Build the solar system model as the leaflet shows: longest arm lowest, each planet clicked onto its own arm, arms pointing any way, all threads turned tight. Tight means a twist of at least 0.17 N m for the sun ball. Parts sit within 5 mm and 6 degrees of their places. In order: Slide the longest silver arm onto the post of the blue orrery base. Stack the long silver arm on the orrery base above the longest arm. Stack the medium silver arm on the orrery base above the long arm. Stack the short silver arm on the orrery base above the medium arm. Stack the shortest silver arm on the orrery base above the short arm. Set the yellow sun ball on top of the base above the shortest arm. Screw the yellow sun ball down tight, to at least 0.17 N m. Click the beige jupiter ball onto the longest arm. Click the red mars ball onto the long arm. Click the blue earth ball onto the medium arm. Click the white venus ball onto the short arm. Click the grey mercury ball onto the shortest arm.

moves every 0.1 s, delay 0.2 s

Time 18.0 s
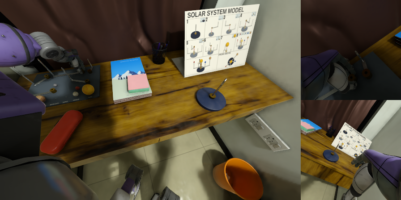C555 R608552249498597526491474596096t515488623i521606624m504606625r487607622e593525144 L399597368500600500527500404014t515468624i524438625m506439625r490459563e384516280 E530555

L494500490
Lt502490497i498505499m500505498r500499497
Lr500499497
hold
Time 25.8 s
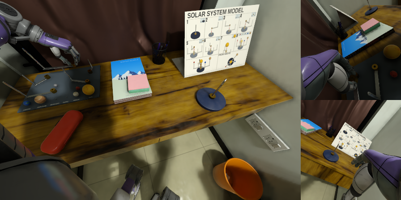C555 R608553249498597526491474596096t515488623i521606624m504606625r487607622e593525144 L402577362500600501407500464013t514470624i523441625m506441625r490457556e386522285 E530555

L549475488500506500500
L551481488500506500500
L554485487500507499500
L554489488500507499500
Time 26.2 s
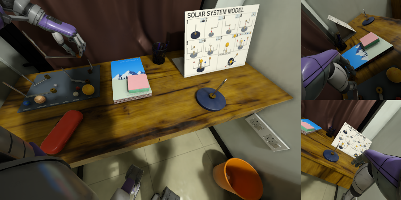C555 R608552249498597526491474596096t515488623i521606624m504606625r487607622e593525144 L419562358500600500404500471012t514469624i524442625m505441624r490457556e385521282 E530555

L555491487499507499500
L555493487499507500500
L556495487500507500500
L555497487500506500500
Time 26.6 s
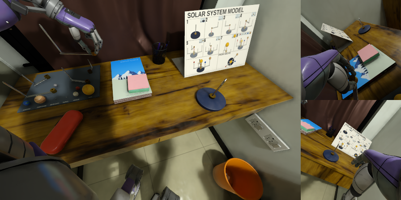C555 R608552249498597526491474596096t515488623i521606624m504606625r487607622e593525144 L442557353500600500402500481012t514469624i524442625m505441624r490457556e387522286 E530555

L555498486500507499500
L555499487500507499500
L554500487500507500500t505474490i497514494e522503526
L555500487500507500500
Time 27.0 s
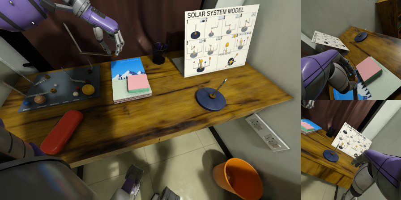C555 R608552249498597526491474596096t515488623i521606624m504606625r487607622e593525144 L465556347500600500400500491012t514469624i524442625m505441624r490457556e393524295 E530555

L556499487500507500500
L556500486500506500500
L556500486500506499500
L556499486500507499500
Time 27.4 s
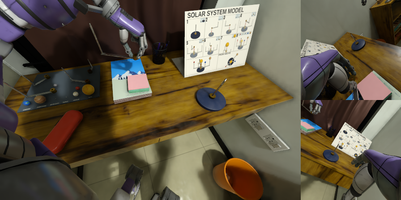C555 R608552249498597526491474596096t515488623i521606624m504606625r487607622e593525144 L488556342500600500400500500012t514469624i524442625m505442624r490457556e404525307 E530555

L554499487500507500500e543500523
L555500487501507500500e544498520
L555500487501506500500e546498517
L556500487500507500500e551499515
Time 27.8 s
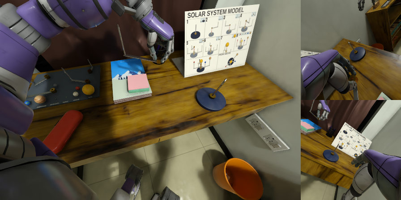C555 R608552249498597526491474596096t515488623i521606624m504606625r487607622e593525144 L511555336500600499401500510012t514469624i525442625m505442624r490457556e421527317 E530555

L554500487500507499500e550499511
L554500487500506499500e550500507
L555500486501506500500e554498504
L556500486501507500500e555498500
